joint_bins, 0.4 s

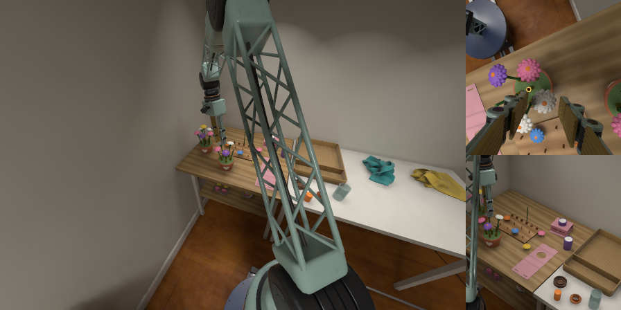R joints 8 41 88 -4 63 -107, 804 -138 192, -22 -4 -98, 96 19 -22, 56. Torso joints 100. Base. Head -28 40. Camera 55 170 740, 68 -36 -64, -47 -88 0

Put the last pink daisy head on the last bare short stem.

143 123 124 129 128 145 81 128 128 128 128 128 128
